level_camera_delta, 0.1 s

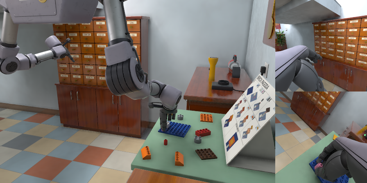R 118 467 970, -3 100 4, 6 -4 100, 8, tips 15 36 124, 22 60 125, 5 58 125, -12 43 56, -28 39 51. L -457 202 1510, 38 75 54, 53 30 -79, 96, tips 15 12 123, 26 -105 124, 5 -106 125, -16 -106 122, -40 -102 103. Base. Camera 496, 0 29 96, 100 1 0

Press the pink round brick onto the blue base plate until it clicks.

R498500499500500500492t501510497i499494498m500496498r500500500l500500500 L500500500 B500500500
